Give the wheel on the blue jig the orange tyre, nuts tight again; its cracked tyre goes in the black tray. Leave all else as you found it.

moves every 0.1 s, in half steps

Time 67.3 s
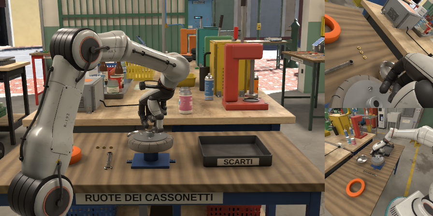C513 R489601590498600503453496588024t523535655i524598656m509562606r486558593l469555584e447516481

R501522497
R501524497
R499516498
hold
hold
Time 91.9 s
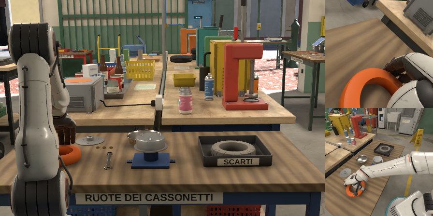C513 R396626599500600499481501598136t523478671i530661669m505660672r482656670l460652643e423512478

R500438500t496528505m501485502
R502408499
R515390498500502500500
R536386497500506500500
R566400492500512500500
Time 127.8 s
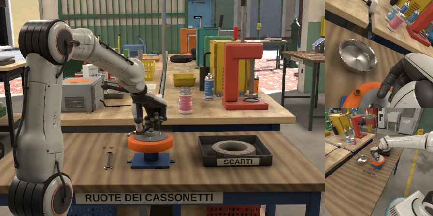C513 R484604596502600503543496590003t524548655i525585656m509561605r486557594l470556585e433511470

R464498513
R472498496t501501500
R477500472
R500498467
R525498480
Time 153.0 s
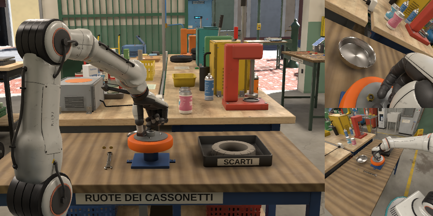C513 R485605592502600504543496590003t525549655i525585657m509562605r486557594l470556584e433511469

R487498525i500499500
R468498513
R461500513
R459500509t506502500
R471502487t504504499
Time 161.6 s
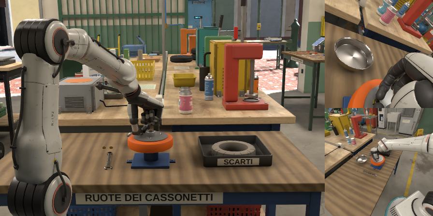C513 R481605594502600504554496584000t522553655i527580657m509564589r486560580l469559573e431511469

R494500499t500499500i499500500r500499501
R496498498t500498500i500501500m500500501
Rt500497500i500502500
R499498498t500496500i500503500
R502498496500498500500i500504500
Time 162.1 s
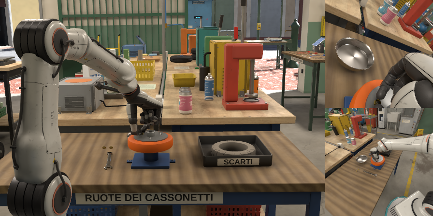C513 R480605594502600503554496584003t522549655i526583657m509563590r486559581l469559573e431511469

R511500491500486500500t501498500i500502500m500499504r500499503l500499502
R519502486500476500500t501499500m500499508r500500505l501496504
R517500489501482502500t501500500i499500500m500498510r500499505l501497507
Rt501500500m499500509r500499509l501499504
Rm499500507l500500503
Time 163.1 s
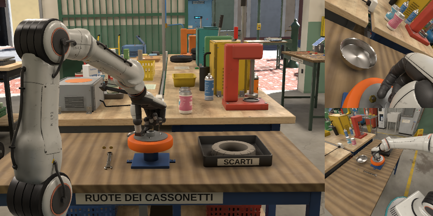C513 R483604593502600504543496590003t524549655i525585657m509561605r486557594l470556582e432510468

R497452502500498500500t500499500l500500503
R477444519500492500500
R453452541500486500500
R429472563498480501500
R415490576498476501500
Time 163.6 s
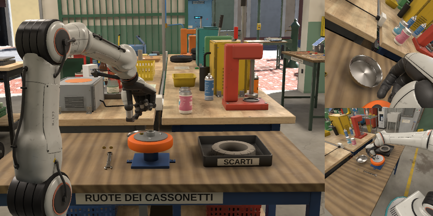C513 R471593603501600503532496595004t524548655i525585657m509561605r486557594l470556585e432511470

R408500583500474500500
R408500583503472501500
R410506582504472502500
R415518579502474503500
R429550563502480503500
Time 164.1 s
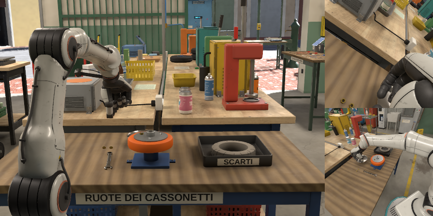C513 R447596626501600503508497600004t524548655i525585657m509561605r486557594l470556585e432516488

R445582548504484502500
R469600526504490502500
R491600508
R501588497
R502572496
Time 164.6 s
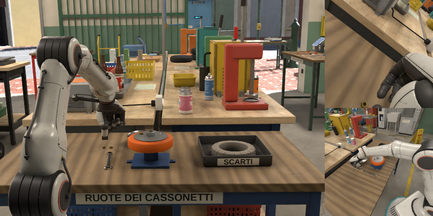C513 R441621631500600503502497600004t524548655i525585657m509561605r486557594l470556585e432521499

R502548496
R502532496
R502514499
R501504497
hold
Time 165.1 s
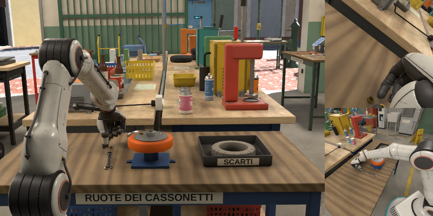C513 R441628631500600504502496600004t524548655i525585657m509561605r486557594l470556585e433523502

hold
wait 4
R503496498
hold
R501498497
hold
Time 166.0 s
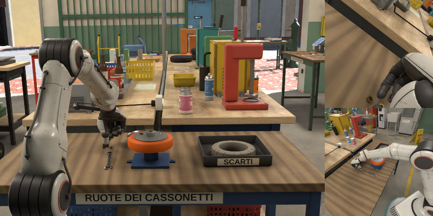C513 R442628631500600504502496600004t524548655i525585657m509561605r486557594l470556585e433523502

R494500499500504500500
R486500504500512500500
R480506505502514499500
R483512506501512497500
R489516502499508498500
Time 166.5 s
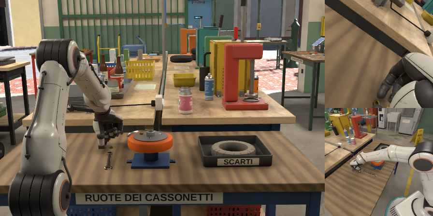C513 R438629633501600504511496599004t524548655i525585657m509561605r486557594l470556585e431523503

R497514499500504500500
R499510498
R501504497
Ri500501500
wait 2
R501498497t500505500i500495500
R501492497
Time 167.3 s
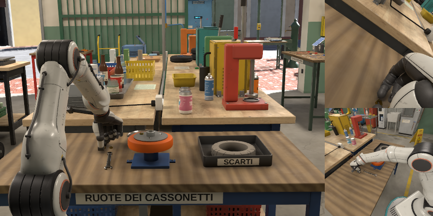C513 R438632633500600504513496599003t524549655i525585657m509562605r486557594l470556585e430524504

hold
Rt500503500i501495500
Rt500503500i501495500
Rt500499499i500499499
Rt500502498i500497497m500500497r500501497l501500497
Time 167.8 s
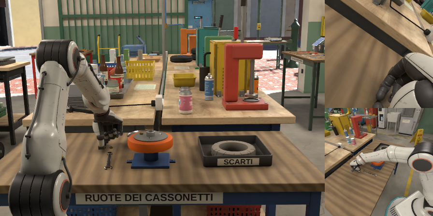C513 R438631633501600504512496599000t524552655i526580658m509562605r486557594l470556585e430523503

Rm500499495r500500496
R499494498t501504498i501496498r500500496l501501496
R499478498m500500495r500500496l501501496
R501458497m500500495r500500496
R501432497r500500496l500501497
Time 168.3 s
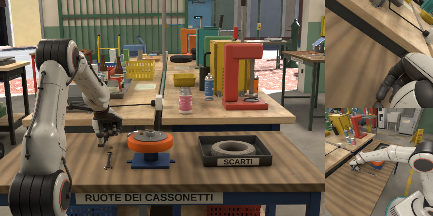C513 R438627633501600504512496599000t524552654i526580656m509561598r486557588l470557579e430523502

R501410497m500500496r499501496l500500497
R502390496
R509382488500502500500m500501497r499501497l500501497
R532396464500508500500
R555420440500516500500m500502498r500502498
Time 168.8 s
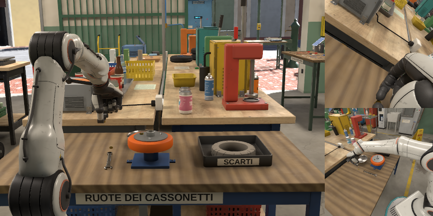C513 R441600630501600505515495599000t524552654i526580656m509562593r486558583l469558575e430517492

R573456420498522501500
R581484410498524501500
R584500408497524499500
R586500407497524499500
R587500406497526499500
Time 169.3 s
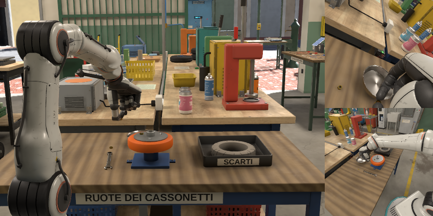C513 R462594607501600505536495593000t524552654i526580656m509563592r486559582l469558574e430511472

R586500407497526499500
R585500405496526498500
R584502408496524498500
R576506418498522497500
R564514429496518498500
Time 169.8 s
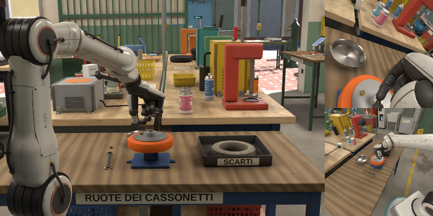C513 R482594585502600505555495583000t524552654i526580656m509563592r486559582l469558574e427509457

R539524457497512499500
R518532479
R505526492
hold
hold
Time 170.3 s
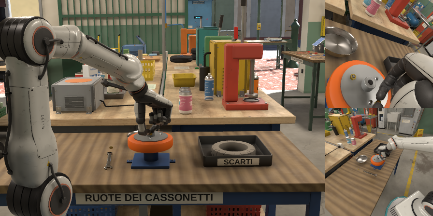C513 R489600577502600504561496579000t524552654i526580656m509563592r486559582l469558574e427509456

hold
R496502509
R493508519
R494510513499500498500
R499508503
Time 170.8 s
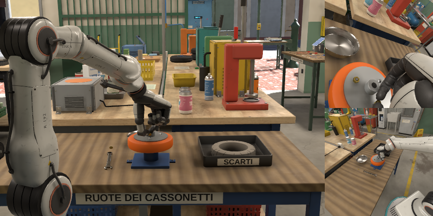C513 R488601579503600503561496579000t524552654i526580656m509563592r486559582l469558574e428509458

R501506497
R501504497
R502502499
R502502499
R499504498
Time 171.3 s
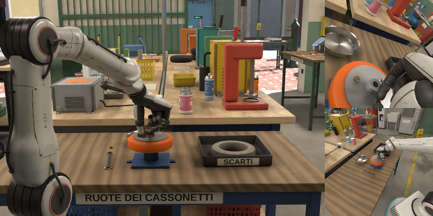C513 R488603580503600503561496579000t524552654i526580656m509563592r486559582l469558574e428509459

hold
hold
R499502498500516500500
R498502497498532501500
R497500499500538500500
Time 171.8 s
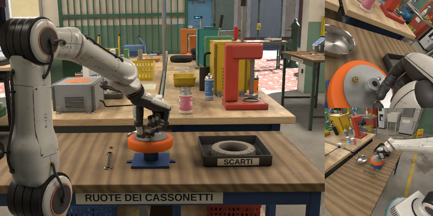C513 R488603579503600503570496572000t524552654i526581657m509563592r486559582l469558574e428509459

R497498499500536500500
R499498498500522500500
R499498498499508498500
hold
hold
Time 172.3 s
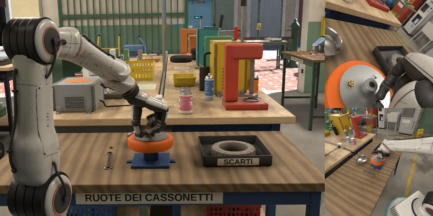C513 R488603579504600502581495559000t524552654i526581657m509563592r486559582l469558574e428510461

R499500498500532500500
R499502498500566500500
R500502500500578500500
R500502500498580501500
R500502500497580499500
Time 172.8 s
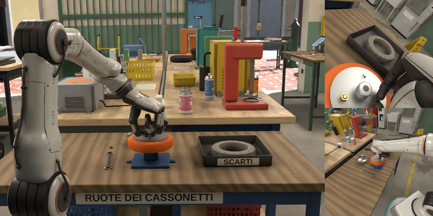C513 R488603579504600501600496509000t524552654i526581657m509563592r486559582l469558574e431511474

R500502500497580499500
R500502500498578501500
R500502500498574501500
R500502500498548501500
hold
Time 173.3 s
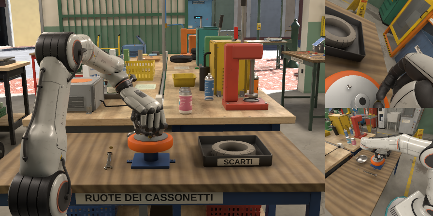C513 R488603580504600498585495447000t524552654i526581657m509563592r486559582l469558574e434519495

hold
R501500497498500501500
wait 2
R501496497
R501494497
hold
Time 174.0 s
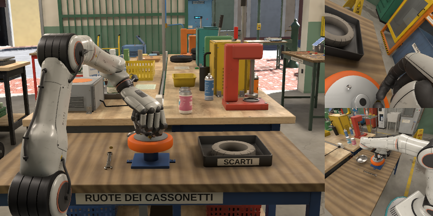C513 R488603579503600497584496446000t524552654i526581657m509563592r486559582l469558574e434519496

hold
R497496495t501502499i500498499
R497498492500494500500t500500499i500501500
R498498489500464500500t500499500
R500500488500432500500t499498500i500502500
R502498480502416499500t500497500i500503500
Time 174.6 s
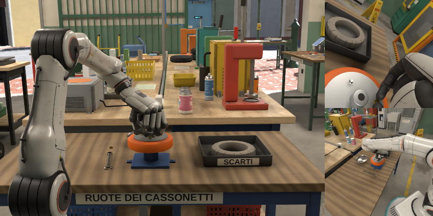C513 R488603578504600497595495470000t525551654i526582657m509563592r486559582l469558574e432515487

R507498477503420501500i500503500m500500501r500500501l500500501
R515498479503450501500t500499500i499502500m500499507r500499503l501497504
R520498490t500500501m500500508r500496505l501497505
R509498511m500500508r500498508l501497505
R496498528m500500503l501498504
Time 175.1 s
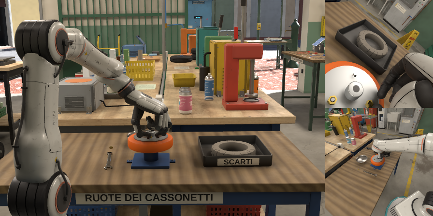C513 R491603576504600500600496508003t523549654i525585657m509563600r486556587l470555579e431511472

R493500537m500500503r500501505l500500502
R493500542m500500503l500500502
R481502530t510503500r500500502l500501502
R470502505t505504499m500500502
R478498480t501501499m500499502l501501502
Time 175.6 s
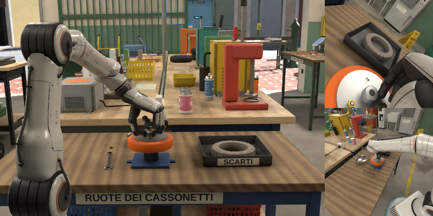C513 R487604583504600500600496507003t526549655i525585657m509562604r486557593l470555583e431512478

R497498464
R504500457t498499500
R502502454
R519498474i500497499
R536498494
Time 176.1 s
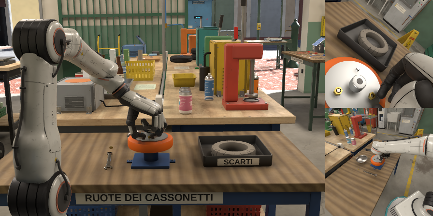C513 R488604574505600500600495508003t524549655i525585657m509561605r486557593l470556584e430511470

R524498516i500499500r500500501
R500498531
R494498539
R493500542t506501500
R482502528t508504499
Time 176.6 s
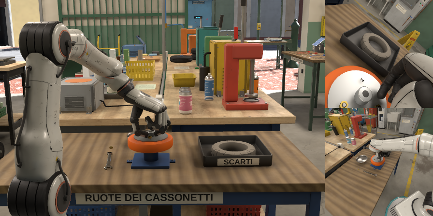C513 R490603582504600500600496508006t523546656i525584657m509561605r486557594l470556585e431512477

R469502503
R477498479t500501500
R497498464i500500499
R506500456t498500500
R505500447i500497498
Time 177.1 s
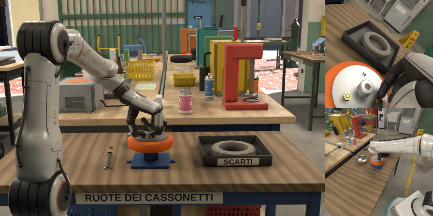C513 R486604578505600500600495508004t525549655i525587657m509561605r486557594l470556585e430511473

R518498472i500497499
R536498497
R523498519
R500498531
R493500538
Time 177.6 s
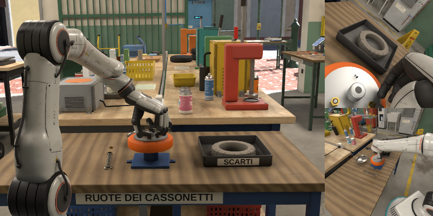C513 R491604577504600500600496507002t519550654i525584656m509561605r486557594l470556585e431511474

R492500540t506499501
R477500531
R466502517t516503500
R479502485t505502499
R498498466t500500499
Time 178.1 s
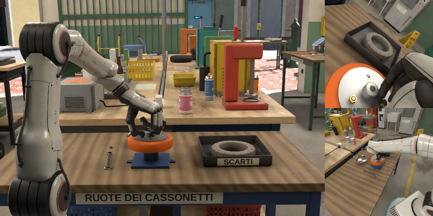C513 R485604582505600500600495508003t527549655i525585657m509561605r486557594l470556585e430512477

R506498456t498500500
R505500447i500498499
R518496468t499500500
R535498495i500499500
R525498517
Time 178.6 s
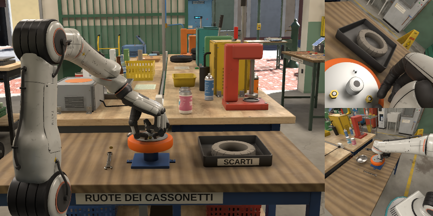C513 R489604574504600500600496508003t525549655i525585656m509561605r486557594l470556585e430511471

R500500531
R493500538
R493498542
R480500532t510503500
R470502505t506504499
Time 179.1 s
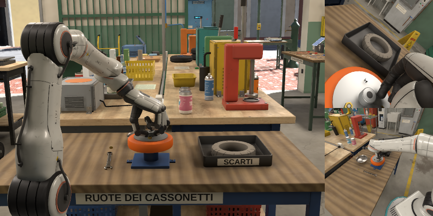C513 R488604583504600500600496507004t524548655i525585657m509561605r486557594l470556585e431512478

R480500479t501501500
R497498464t499500500
R504498457t498500500
R502500454
R517498475
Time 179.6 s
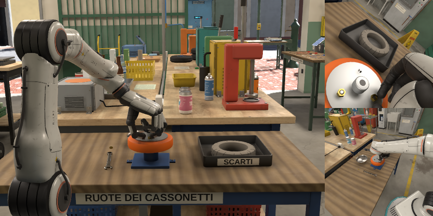C513 R486604576504600500600496507003t525549655i525585657m509561605r486557594l470556585e430511471

R535498495
R525498517
R502500529
R493500538
R493500542
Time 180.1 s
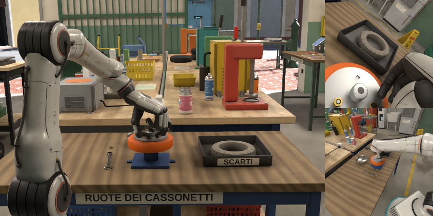C513 R490604578504600500600496507004t517548654i525585657m509561605r486557594l470556585e431512475

R481502530t510503500
R470502505t505504499
R477498481t501501500
R498498466t499500500
R505500455t498500500
